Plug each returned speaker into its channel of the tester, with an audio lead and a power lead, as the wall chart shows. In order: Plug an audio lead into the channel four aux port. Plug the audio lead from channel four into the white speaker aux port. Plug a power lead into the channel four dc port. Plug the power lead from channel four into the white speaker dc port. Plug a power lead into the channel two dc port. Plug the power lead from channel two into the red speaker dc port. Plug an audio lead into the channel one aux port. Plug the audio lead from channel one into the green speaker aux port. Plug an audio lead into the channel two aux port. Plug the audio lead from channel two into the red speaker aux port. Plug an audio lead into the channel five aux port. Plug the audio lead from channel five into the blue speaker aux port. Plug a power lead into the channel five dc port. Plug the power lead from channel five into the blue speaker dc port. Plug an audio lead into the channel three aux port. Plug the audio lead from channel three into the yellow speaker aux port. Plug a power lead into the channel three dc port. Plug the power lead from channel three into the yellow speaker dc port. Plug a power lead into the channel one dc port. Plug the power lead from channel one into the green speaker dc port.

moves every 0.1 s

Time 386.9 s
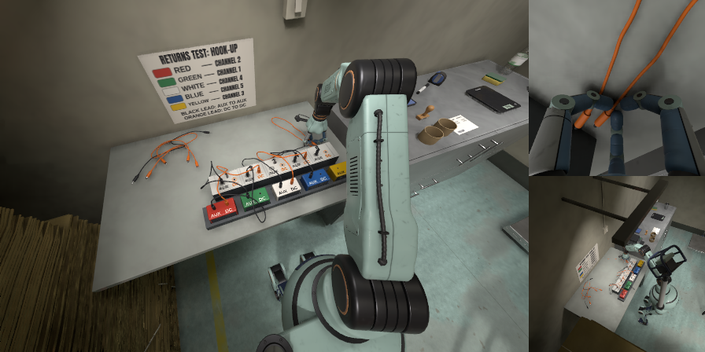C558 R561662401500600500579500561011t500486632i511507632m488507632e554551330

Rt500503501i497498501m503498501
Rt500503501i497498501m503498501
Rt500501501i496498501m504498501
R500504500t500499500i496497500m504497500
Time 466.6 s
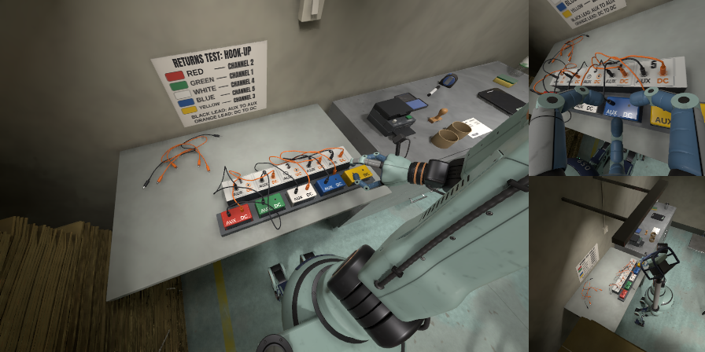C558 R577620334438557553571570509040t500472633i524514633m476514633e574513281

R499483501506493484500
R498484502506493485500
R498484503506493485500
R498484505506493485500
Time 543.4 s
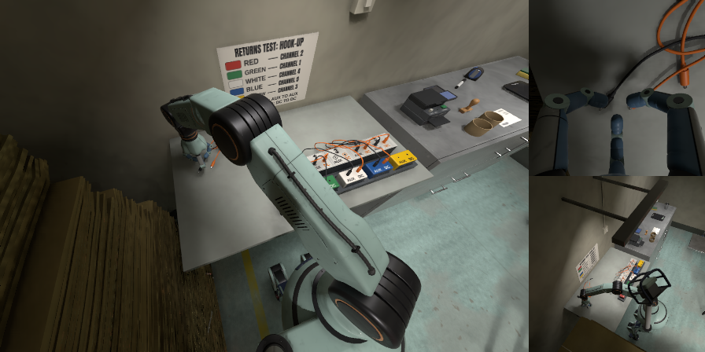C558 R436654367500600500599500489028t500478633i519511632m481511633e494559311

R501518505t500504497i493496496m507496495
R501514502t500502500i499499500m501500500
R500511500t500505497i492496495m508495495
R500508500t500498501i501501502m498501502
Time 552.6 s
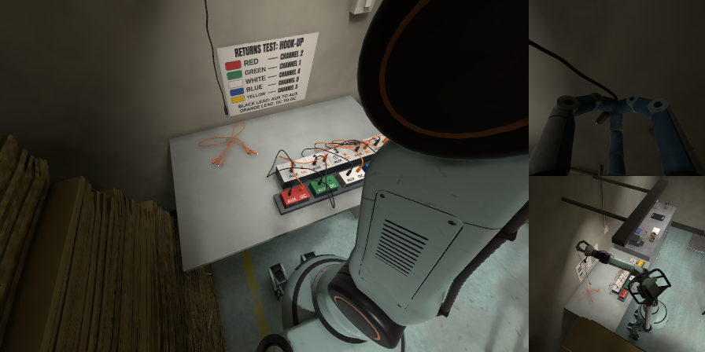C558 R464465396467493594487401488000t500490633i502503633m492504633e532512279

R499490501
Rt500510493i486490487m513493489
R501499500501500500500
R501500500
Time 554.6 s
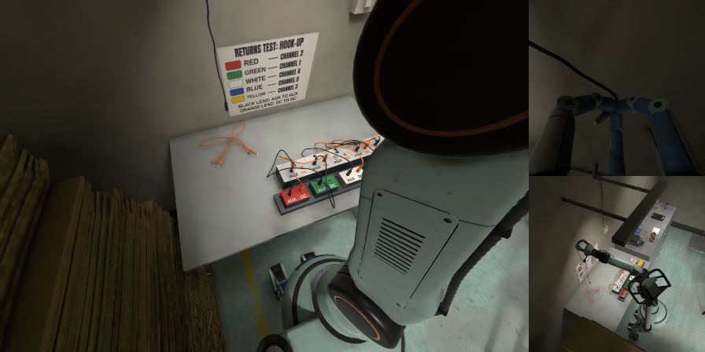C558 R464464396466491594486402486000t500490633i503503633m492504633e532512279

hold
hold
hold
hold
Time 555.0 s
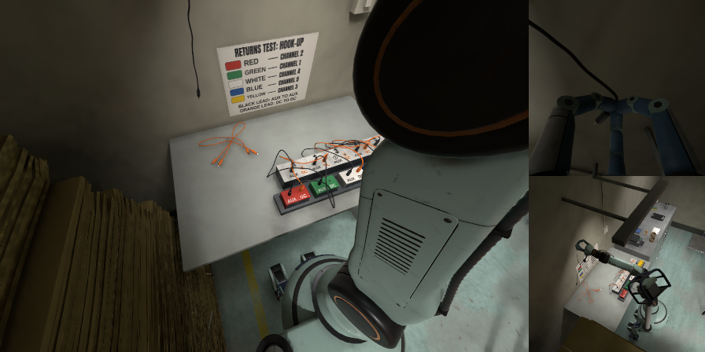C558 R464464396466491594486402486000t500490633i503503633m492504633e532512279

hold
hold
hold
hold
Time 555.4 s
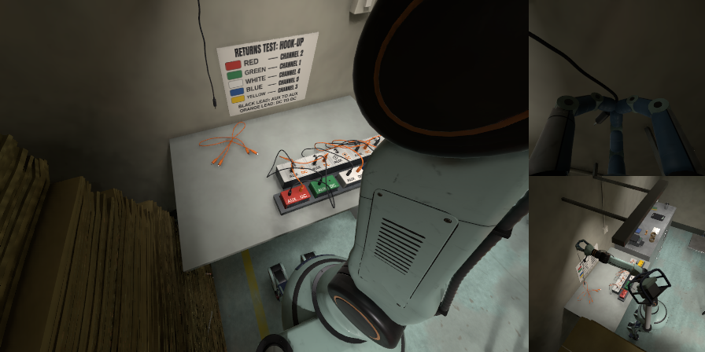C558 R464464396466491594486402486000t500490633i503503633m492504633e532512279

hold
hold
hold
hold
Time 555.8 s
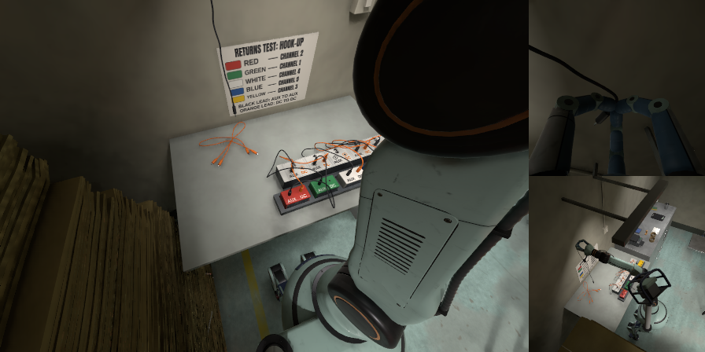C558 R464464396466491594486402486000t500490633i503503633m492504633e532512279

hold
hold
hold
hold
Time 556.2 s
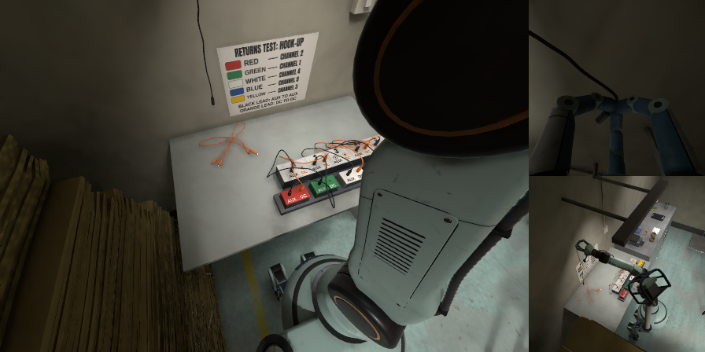C558 R464464396466491594486402486000t500490633i503503634m492504633e532512279

hold
hold
hold
hold
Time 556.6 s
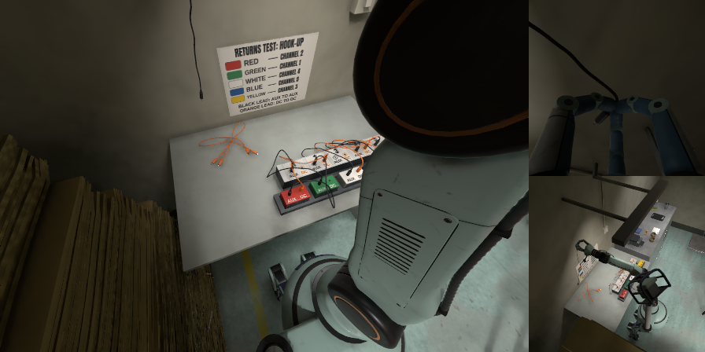C558 R464464396466491594486402486000t500490633i503503634m492504633e532512279

hold
hold
hold
hold
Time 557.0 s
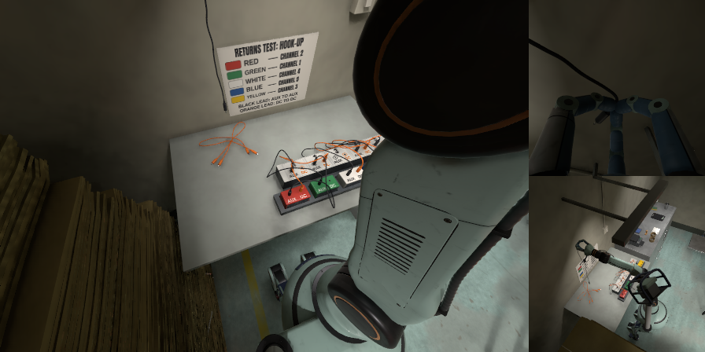C558 R464464396466491594486402486000t500490633i503503634m492504633e532512279

hold
hold
hold
hold
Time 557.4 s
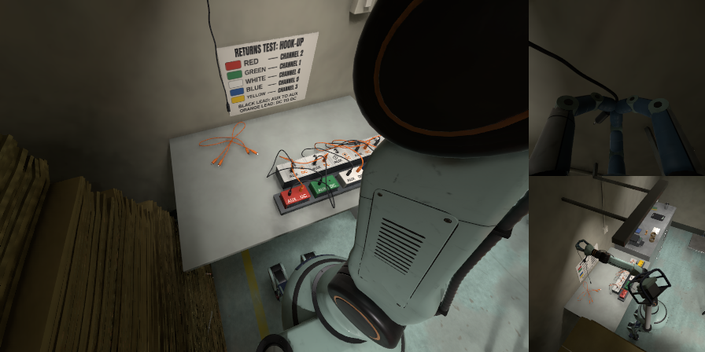C558 R464464396466491594486402486000t500490633i503503634m492504633e532512279

hold
hold
hold
hold
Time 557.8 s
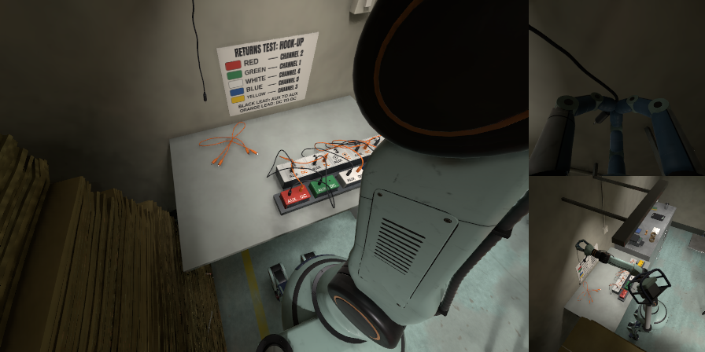C558 R464464396466491594486402486000t500490633i503503634m492504633e532512279

hold
hold
hold
hold
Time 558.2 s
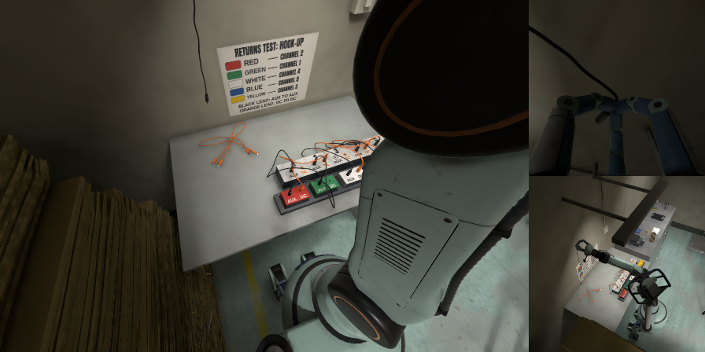C558 R464464396466491594486402486000t500490633i503503634m492504633e532512279

hold
hold
hold
hold
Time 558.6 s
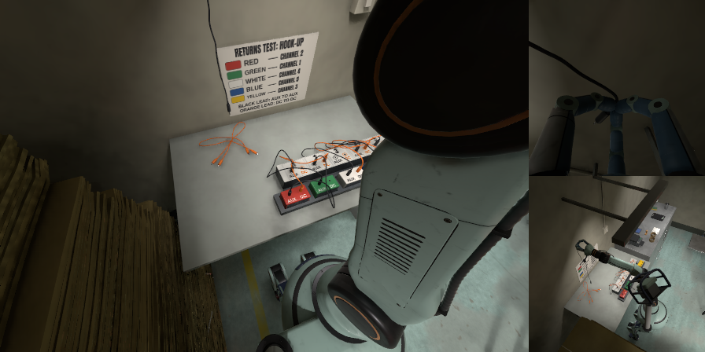C558 R464464396466491594486402486000t500490633i503503634m492504633e532512279

hold
R501501500
R506506504499501500500
R513512508497502499500
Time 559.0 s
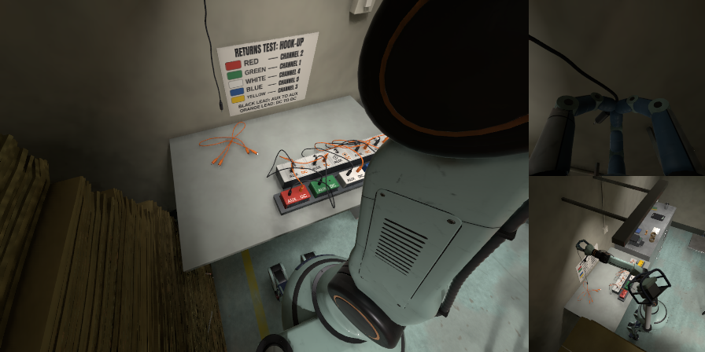C558 R465465397467491594486402486000t500490633i503503634m492504633e533512279

R518518512495503498500
R523522515492505497500
R527526517490507496500
R530530519488507496500t500513491i483488483m516491486
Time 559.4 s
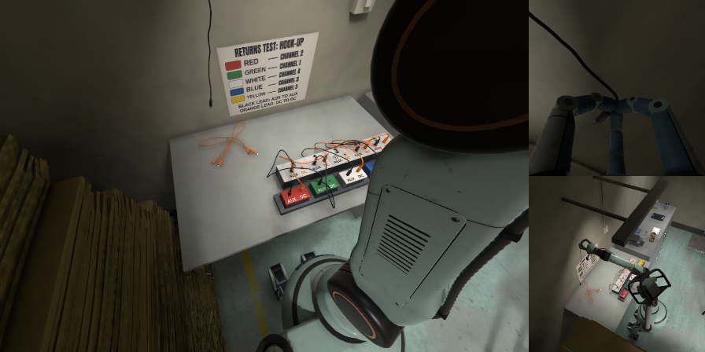C558 R475474403473503596482402498000t500490633i503504634m492504633e535512279

R532531520487507496500t500515489i481487480m518490483
R534533521487507495500t500517487i479486476m521489479
R534534520487506495500t500518485i477484473m523488476
R534534519487506496500t500520483i475483469m525486473
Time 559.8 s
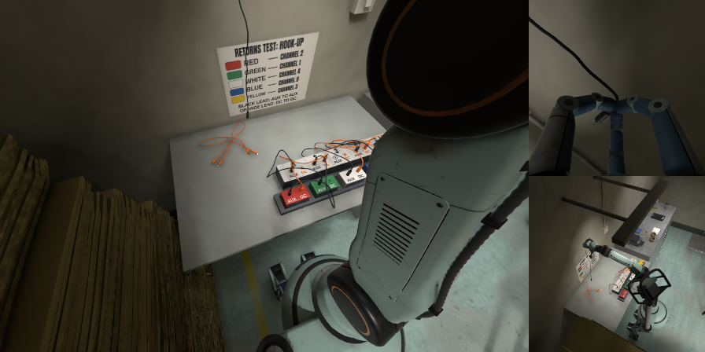C558 R491491412484525596476405520000t500490633i502504633m492504633e536513282

R535534518486505496500
R535534516486504496500t500518485i477485474m522488477
R535536513486504497500t500516488i479486478m520489481
R534537509485503497500t500513490i482488482m517491484
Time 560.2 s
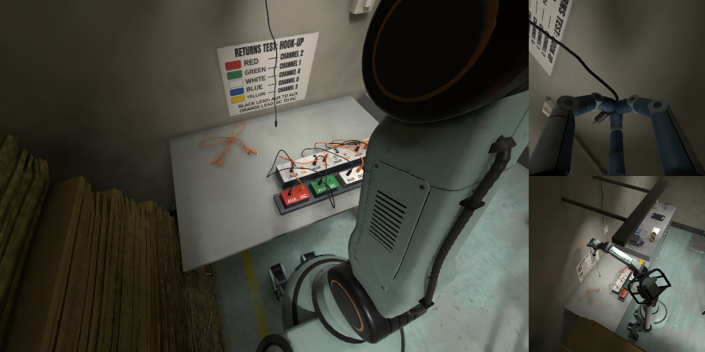C558 R506507418491544589473413541000t500490633i502503633m492504633e538514287

R533538503484501497500t500511492i485489486m514493488
R532538496484500498500i484489485m515492487
R529538487483499499500t500512491
R527539480482497500500t500513491i483488484m516492486
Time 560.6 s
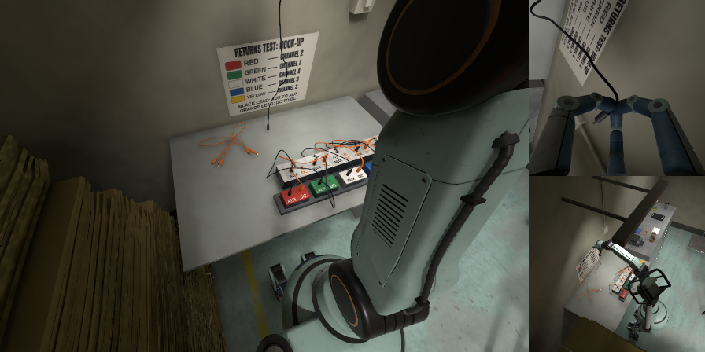C558 R519524415491565576471426560000t500490633i502503634m492504633e541514289

R526540478482496501500t500513490i483488483m517491485
R525539479482496502500t500514490i482488482
R525540480482496503500t500514489i481487481m518491483
R525541480483496504500t500515488i481487480
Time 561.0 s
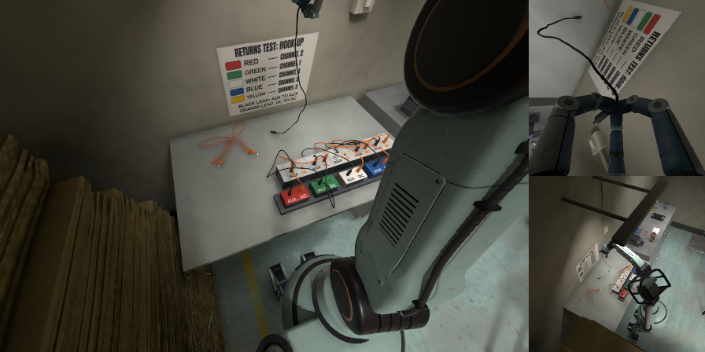C558 R530542405483581556469441575000t500490633i502503634m492503633e546513286

R525541480483497505500m519490482
R524540480483497506500t500516488i480486479
R524540480484496508500t500516487i479486478m520489481
R525540481484496510500t500517487i479486477m521489480
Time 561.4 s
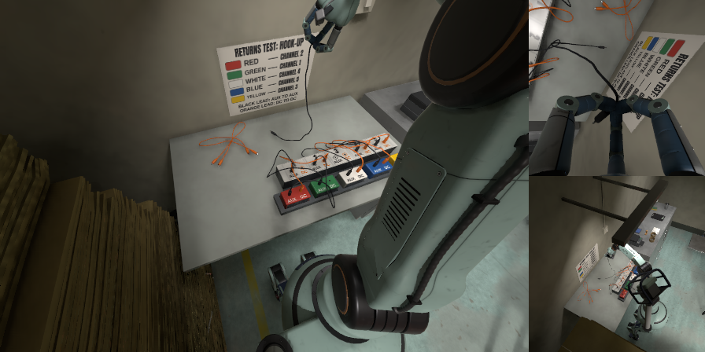C558 R539559395471589535470457585000t500490633i502503633m492503633e550513287

R525539481485497511500t500517486i478485476m521489479
R524537481486498512500t500518485i478485475m522489478
R523536481487499513500m522488478
R522535482489500514500t500519485i477485474m523488477
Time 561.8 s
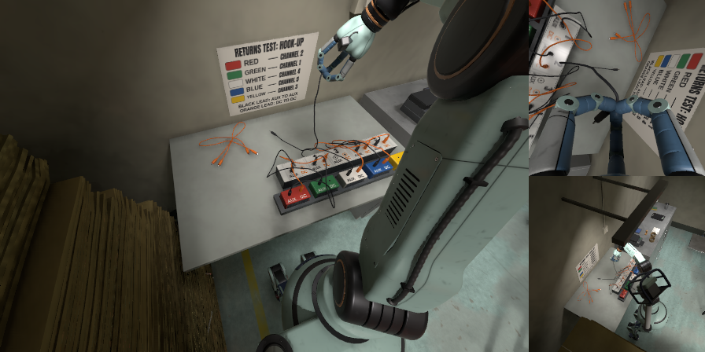C558 R549575386453587517475469592000t500490633i502503633m492503633e555516292

R522533482490501515500t500519484i477485473m523488476
R521532482490501516500t500517486i479486476m521489479
R520531483491502516500i479486477m521489480
R520530484492503516500t500513490i483488484m516492486
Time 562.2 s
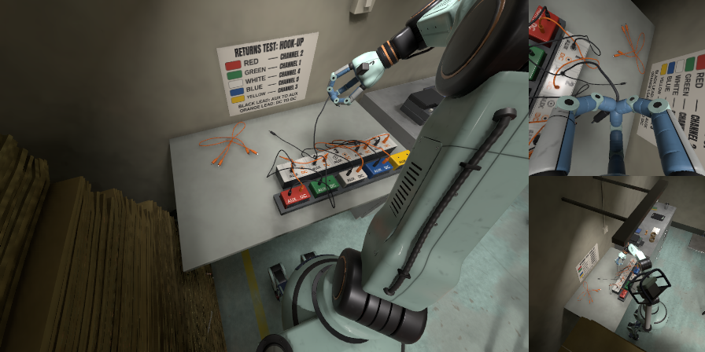C558 R557588379434575508484476596000t500490633i502504633m492503633e563519297

R519528484494503516500t500511492i485489487m514493489
R518528484494504517500
R517527485495505517500
R516527485495506516500i485489486m514493488
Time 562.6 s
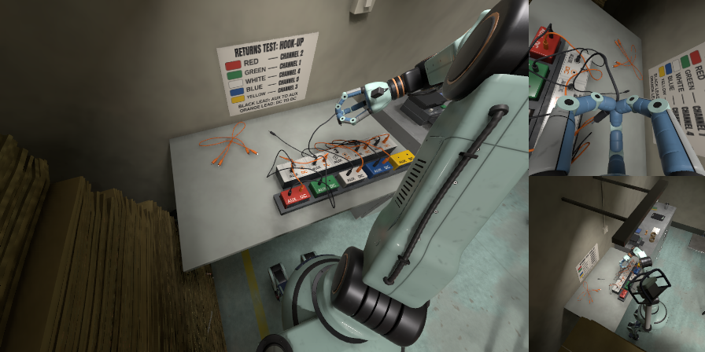C558 R563598373419559507495480598000t500490634i502504634m492503633e572525302

R515526486496506516500
R513526487496506516500
R512526489497506516500
R510525491498506514500
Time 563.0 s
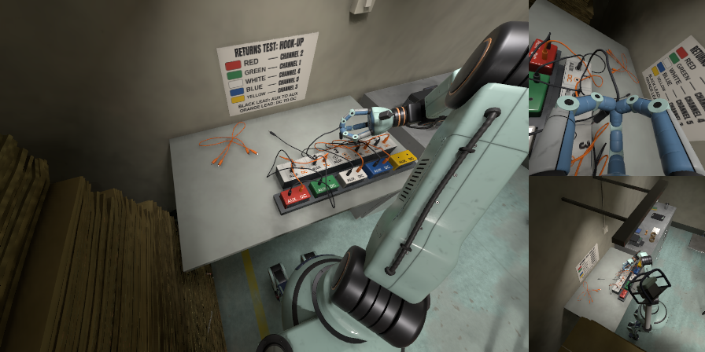C558 R569610367408535514510486599000t500490634i502504634m492503633e583532307

R508526492498505511500
R507527493499503506500
R506525494499501503500
R504521495
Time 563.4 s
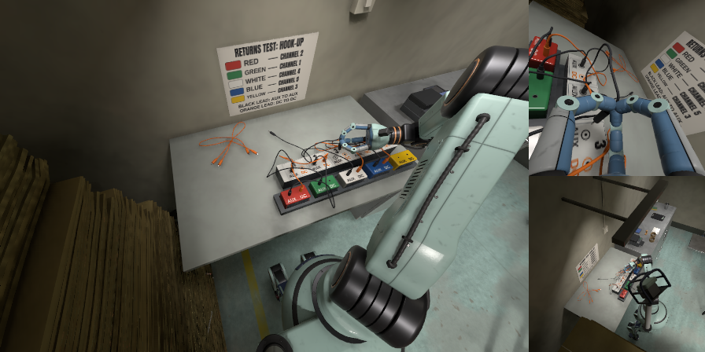C558 R572620364405527517515489598000t500490634i502504634m492503633e590540311

R502512498
R501504499
hold
R500500500
hold
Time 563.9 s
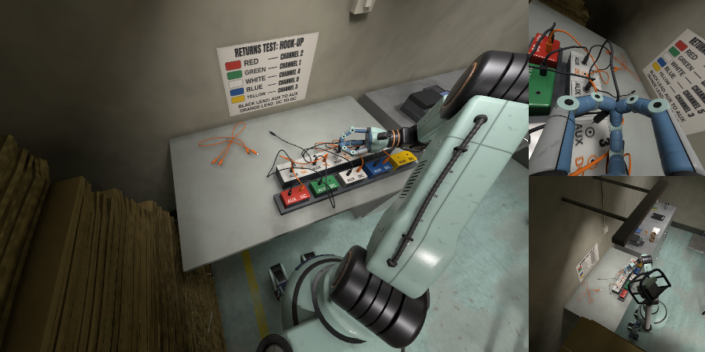C558 R573623364405527517515489598000t500490634i502504634m492503633e591542312

R504502501
R507505502
R506508503
R502510503
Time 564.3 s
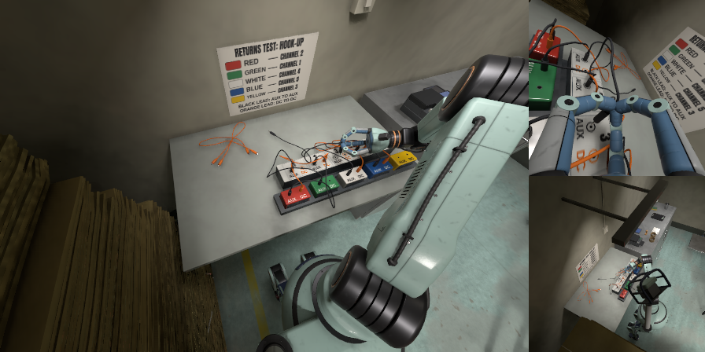C558 R575625365405528517514489598000t500490634i502504634m492503633e593544313

R499511504
R497511504
R496510503
R496509503
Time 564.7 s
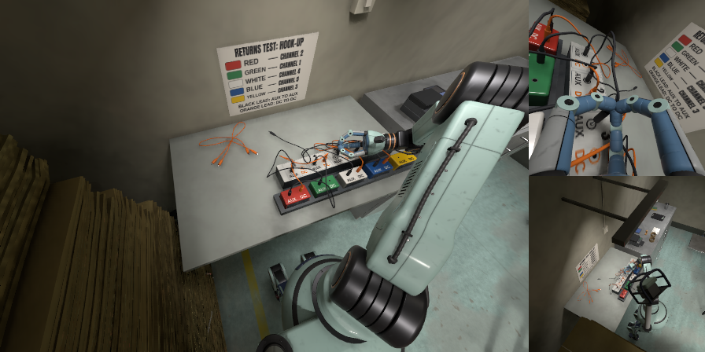C558 R574629366405528517514489598000t500490634i502504634m492503633e593547315

R496508503
R497507502
R498506502
R498504501501500499500
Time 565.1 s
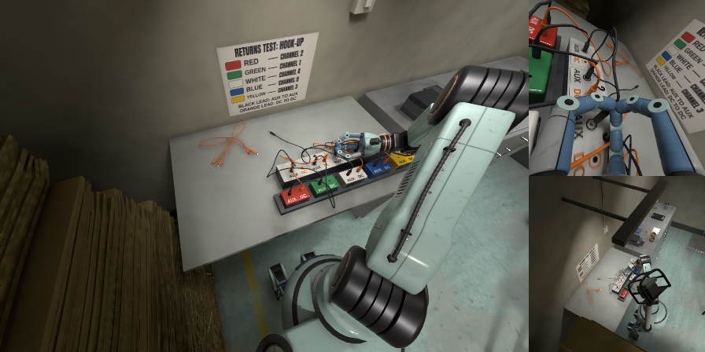C558 R573632367405527517514489598000t500490634i502504634m492503633e593549317

R500502500500500497500
R503500498500500494500t500509494i489491490m511495492
R505500497500500493500t500506496i492493494m507497495
R505500497500500493500t500505497i493494495m506498496
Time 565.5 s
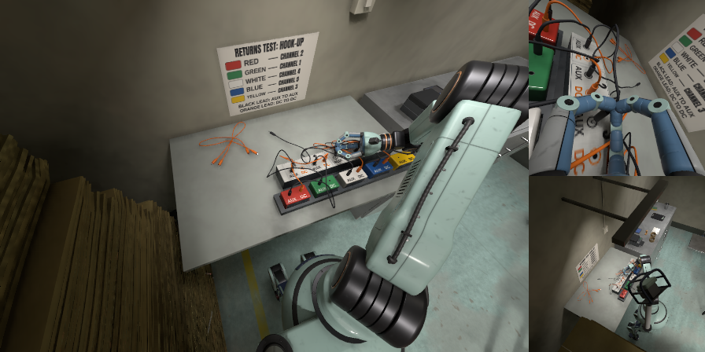C558 R573632367407534517514488598000t500490634i502504634m492504634e592546316

R505500497499499493500i493494494
R505500497499499493500m507497495
R505500497500500492500t500506496i492493493m508496494
R504500497500500493500t500507495i492493492
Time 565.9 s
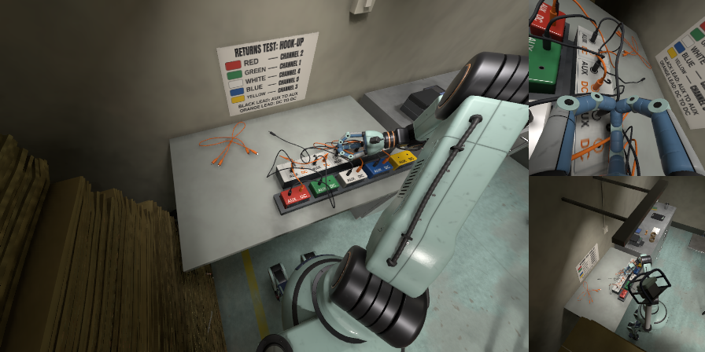C558 R575632365411543516512487598000t500490634i502504635m491504634e590542313

Ri491492492m509495493
R501501500500500498500t500508494i490492491m510495492
R501501501500500499500i489492490
R500501500t500509494i489491490m511494492
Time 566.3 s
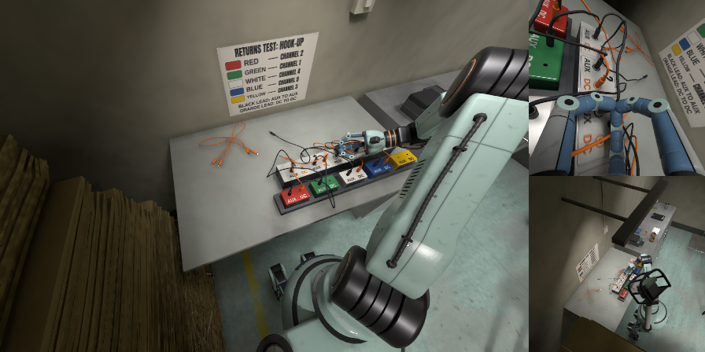C558 R576633365413547516511487598000t500490634i502504634m492504634e589541312

Ri488491489m512494491
R500503500t500510493i487490488m513493490
R500506500m513493489
R500508500t500511492i486490487m514493489
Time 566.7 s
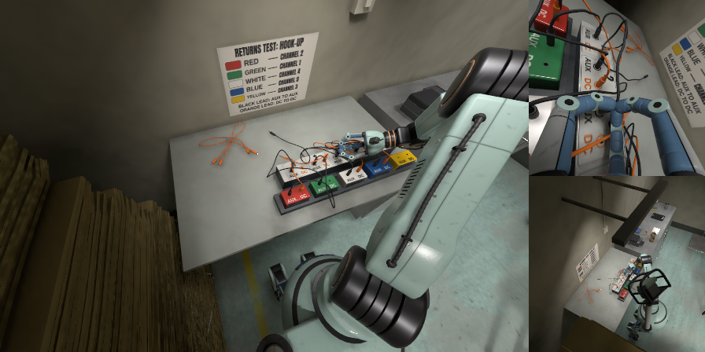C558 R576633365413547516511487599000t500490634i502504634m492504634e590541313

R500508500
R501509500t500508495i490492491m510495493
R501510501t500505497i493494495m506497496
R501511501
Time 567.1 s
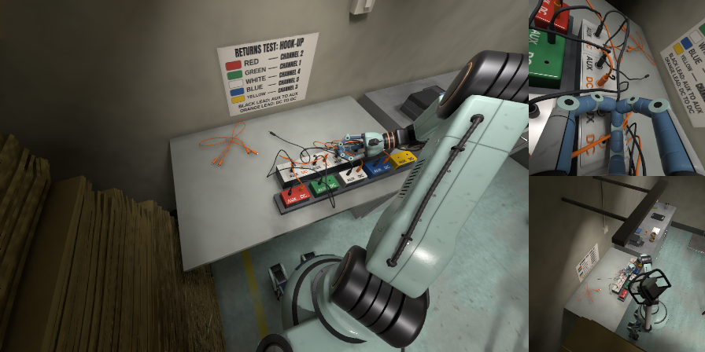C557 R576635365413547516511487598000t500490633i503504634m492505633e591542314

R500512501
Ri492493494m506495495
Rt500507496i489493493m506494495
Rt500508495i488493492m505494494
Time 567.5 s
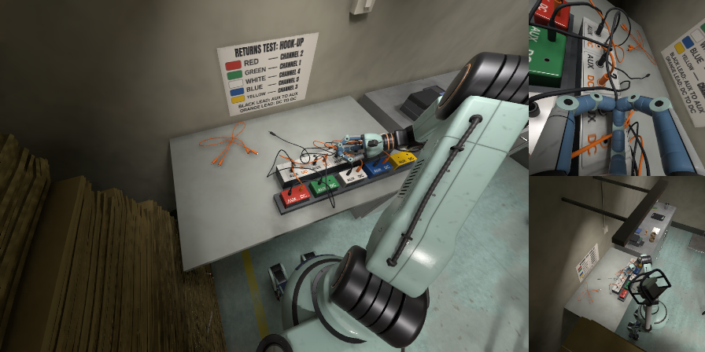C557 R576636365413547516511487598001t500489634i505503635m495506633e591543314

Ri488493491m506494494
Rt500509494i487492490m506493493
Ri486492490m507493493
Rm507493492
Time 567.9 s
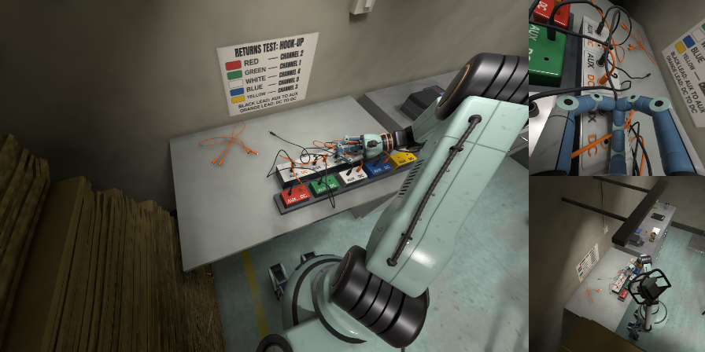C557 R576637365413547516511487599000t500489634i505503634m495506633e591543314

R501501501t500503496i494497494m501496495
R501498501t500492498i508505497m489503498
Rt500484500i518510498m482508499
Rt500483500i520512499m480509501
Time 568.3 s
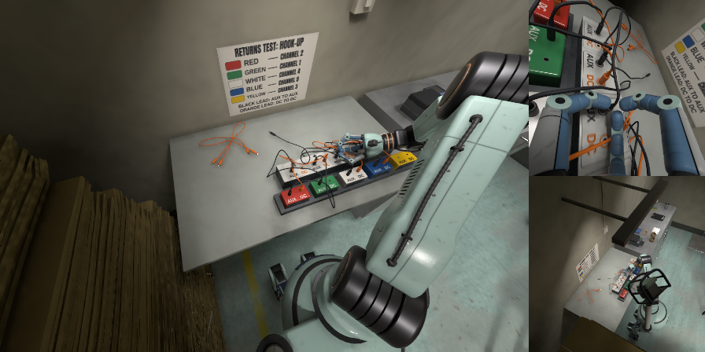C558 R576636365413547516511487599021t500478633i515508632m485509631e590543313

Rt500489501i515508501m483509502
Rt500496500i506504501m487506501
Rm490505501
hold
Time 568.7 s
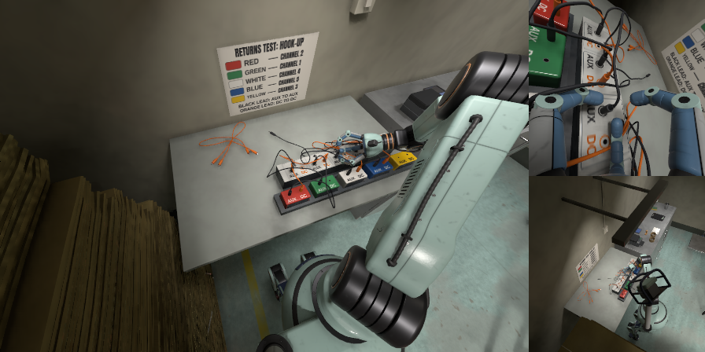C558 R576636365413547516511487599041t500471633i524514633m475514631e591543314

hold
Rm494503502
R503499501
R507494500
R512487500m496502502
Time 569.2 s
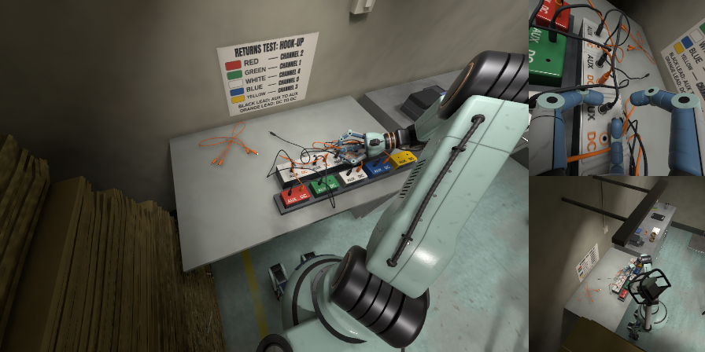C558 R577635365413547516511487599043t500471633i524514633m472516633e591542313

R514479499t500501499
R514472500500499499500m499501501
R510467502501498497500m500501500
R503465505503496494500m501500500
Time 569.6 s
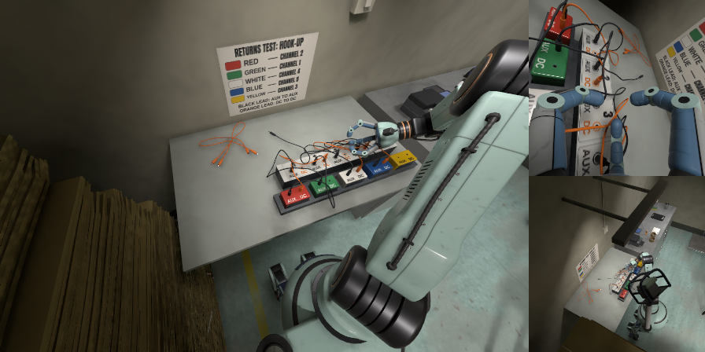C558 R582624365414548515510486599043t500472632i524514633m471516634e590537309

R495467507505493490500m503499499
R489471510506490488500m504498499
R484477512506489488500
R480482515506488488500
